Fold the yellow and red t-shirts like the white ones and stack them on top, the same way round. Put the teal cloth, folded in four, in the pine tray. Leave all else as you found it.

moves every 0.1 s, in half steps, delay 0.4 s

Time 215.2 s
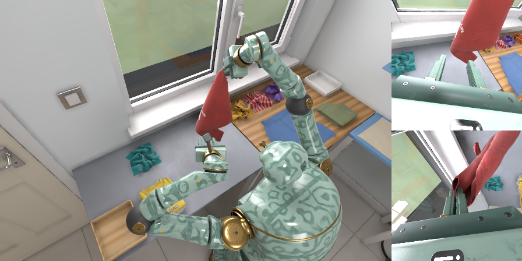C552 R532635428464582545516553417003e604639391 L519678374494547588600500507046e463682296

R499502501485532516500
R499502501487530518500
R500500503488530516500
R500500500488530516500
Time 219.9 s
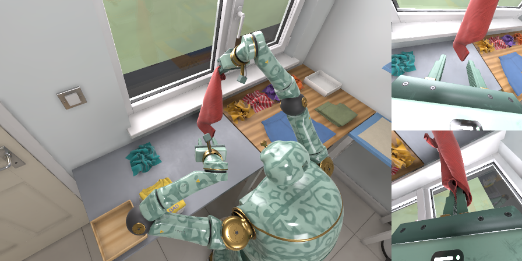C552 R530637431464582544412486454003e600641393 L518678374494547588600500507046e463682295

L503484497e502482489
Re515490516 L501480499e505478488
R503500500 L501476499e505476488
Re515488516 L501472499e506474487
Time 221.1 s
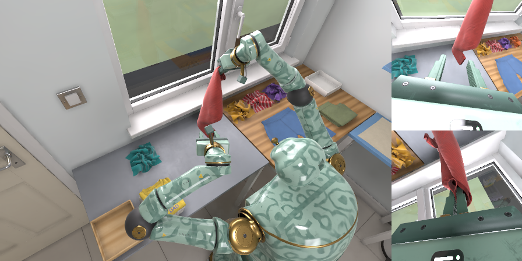C552 R530637431464582544412486454003e607636400 L519665373494547588600500507046e466669290

Re513484509 L501452499e509458490
Re512484508 L501452499e509456490
R503498500e510484507 L501452499e509456490
Re509484505 L501454499e508460491
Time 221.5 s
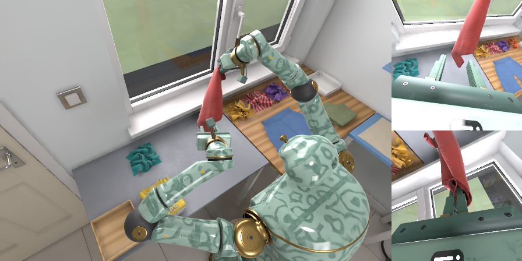C552 R530637431464582544412486454003e610632403 L519656373493546588600500507046e468661287

Re509486505 L500458500e507464493
R500496500e507484504 L500458500e507462493
Re509484502 L501458499e505458491
Re509484502 L501462499e507464493
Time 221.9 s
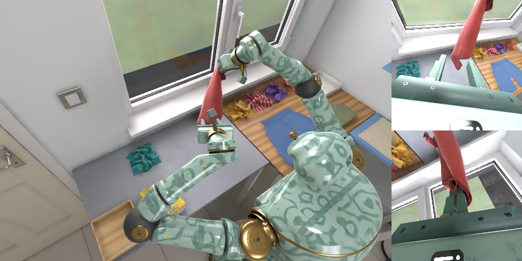C552 R530637431464582544412486455003e612629405 L519646373493546588600500507046e470652285

Re507486504 L500464500e507466493
Re509484502 L500460500e507462493
R501496499e509484502 L501460499e507462493
Re509486502 L501462499e507464493
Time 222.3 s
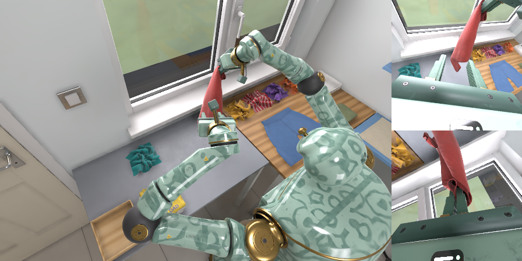C552 R530637431464582544412486455003e614626406 L519638373493546588600500507046e471643283

Re507486501 L500464500e505462494
Re507486501 L500466500e504466493
Re507484501 L500466500e504466493
Re506486500 L501472499e503470494
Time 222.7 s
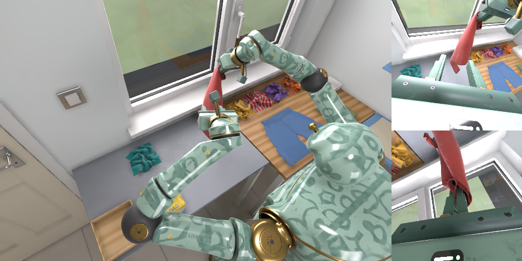C552 R530637431464582544412486455003e615622406 L519630374494546588600500507046e473636282

R501496499e506488500 L501474499e504474496
Re503492500 L499480499499500499500e503480497
L500482500e503484500
Re503494500 L500484500e501486499
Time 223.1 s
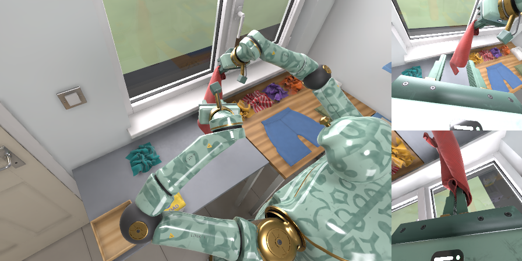C552 R530637431464582544412486454003e617619407 L519623374494546588600500507046e474629281

L501490499
R501494499 L501490499
L501498499
hold
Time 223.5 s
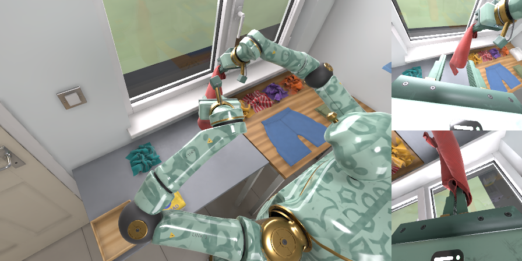C552 R530637431464582544412486454003e617617407 L519619374494547588600500507046e475624280

hold
hold
hold
hold
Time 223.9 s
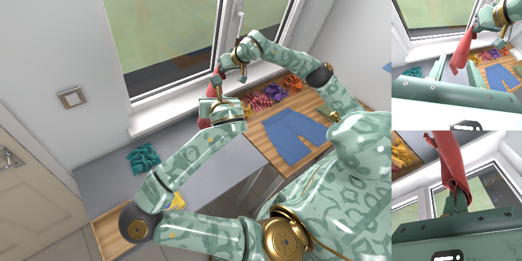C552 R530637431464582544412486454003e618617407 L519618374494547588600500507046e475623280

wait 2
R504498496497500500500 L501512499500502500500
R507500493494500497500e504488498 L503526500500504500500
R509502490493500493500e504482496 L503540500500508500500
R512500487490500491500e498480493 L504548498500508500500
R515502484487500491500e497486494 L504560498500510500500
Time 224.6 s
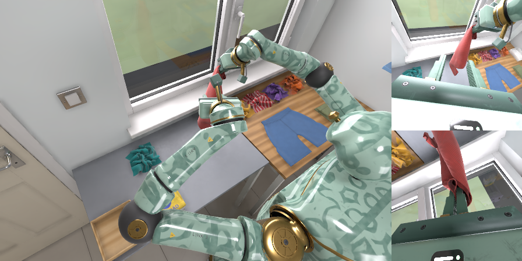C552 R530637431464582544412486454003e618617407 L519618374494547588600500507046e475623280

R516502485485500489500e495484493 L506566500500512500500
R518504484484500488500e495488493 L506574500500512500500
R519502479484500488500 L506578500500514500500
R520504478484500485500 L504584498501514501500
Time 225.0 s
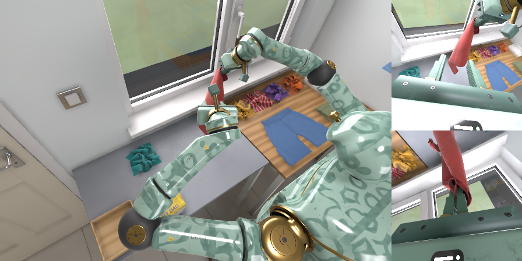C552 R532637429468587539411487455003e618614406 L519627374498547588600500502046e474628278

R520502478484500485500 L504584498501514501500
R519502479482500487500 L506584500500514500500
R522504479482500487500 L506586500500514500500
R522504479482500487500 L506584500500514500500
